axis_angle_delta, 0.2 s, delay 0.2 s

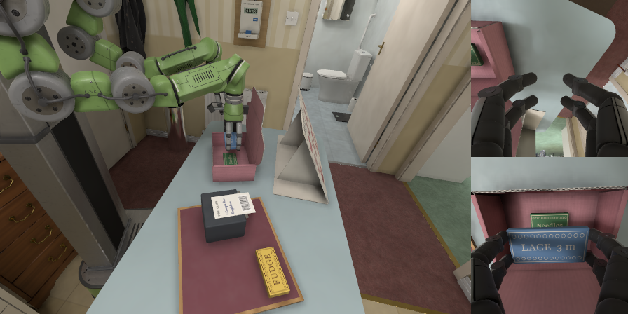R 511 -3 119, 0 0 -100, 0 100 0, 105, tips 18 -62 148, 18 59 147, -18 59 147, -18 -62 146. L 499 221 139, 26 0 -96, 0 100 0, 34, tips 18 25 146, 18 -25 146, -18 -25 147, -18 25 147. Base. Camera 428 -687 553, 12 79 -61, 99 -10 6

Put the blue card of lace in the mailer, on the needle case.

right position: 0.2 0.1 -7.4; gripper: 9.0; thumb: 0.0 1.1 0.2; index: 0.0 -2.0 0.2; middle: 0.0 -2.3 0.2; ring: 0.0 2.7 0.2
left position: 0.0 0.0 0.0; rotation: 1.00 0.04 0.02 0.1; thumb: 0.0 0.0 0.0; index: 0.0 0.0 0.0; middle: 0.0 0.0 0.0; ring: 0.0 0.0 0.0
base: 0.0 0.0 0.0
